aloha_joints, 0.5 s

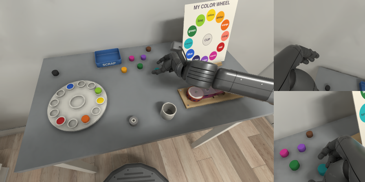R joints 79 54 -82 121 26 -58 125, 552 -123 49, 33 63 -71, 89 -46 0, 31, tips 15 15 124, 15 79 125, 6 43 74, -10 40 66, -21 39 60. L joints 41 76 14 121 77 -87 84, 456 375 299, 45 -55 -70, -77 -64 0, 96, tips 15 12 123, 21 -106 124, 4 -106 125, -13 -107 122, -28 -104 102. Torso joints 185. Base. Camera 150 -5 456, 57 -5 -82, -7 -100 1
[0.718, 1.334, 0.251, 2.118, 1.342, -1.512, 1.466, 1.00, 0.015, 0.012, 0.123, 0.021, -0.106, 0.124, 0.004, -0.106, 0.125, -0.013, -0.107, 0.122, -0.028, -0.104, 0.102, 1.379, 0.942, -1.430, 2.119, 0.461, -1.014, 2.190, 0.32, 0.015, 0.015, 0.124, 0.015, 0.079, 0.125, 0.006, 0.043, 0.074, -0.010, 0.040, 0.066, -0.021, 0.039, 0.060, 0.185, 0.000, 0.000, 0.000]

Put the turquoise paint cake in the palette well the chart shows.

[0.725, 1.339, 0.245, 2.118, 1.346, -1.510, 1.468, 1.00, 0.015, 0.012, 0.123, 0.021, -0.106, 0.124, 0.004, -0.106, 0.125, -0.013, -0.107, 0.122, -0.028, -0.104, 0.102, 1.357, 0.974, -1.430, 2.085, 0.441, -0.975, 2.199, 0.32, 0.015, 0.015, 0.124, 0.015, 0.079, 0.125, 0.006, 0.043, 0.074, -0.010, 0.040, 0.066, -0.021, 0.039, 0.060, 0.184, 0.000, 0.000, 0.000]
